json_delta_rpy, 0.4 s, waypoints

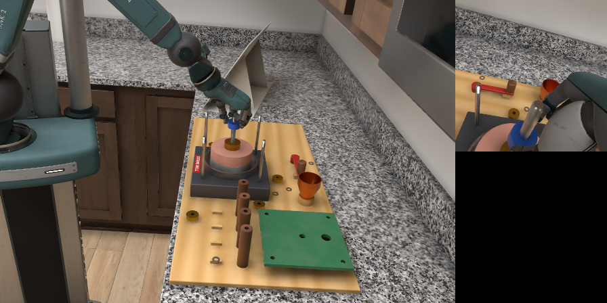R 102 535 1098, -35 19 -92, 61 79 -7, 14, tips 15 26 124, 15 67 125, 7 45 62. Base. Camera 1015 178 1556, -82 31 -49, 31 95 8

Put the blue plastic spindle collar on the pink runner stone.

{"arm": {"position": {"x": -0.3, "y": -0.1, "z": -31.8}, "rotation": {"roll": 0.0, "pitch": 0.0, "yaw": 0.1}, "grip": 0.00, "thumb": {"thumb_x": 0.4, "thumb_y": 11.0, "thumb_z": -3.2}, "index": {"index_x": 1.5, "index_y": -10.7, "index_z": -2.7}, "middle": {"middle_x": 0.0, "middle_y": 0.0, "middle_z": -0.1}}}
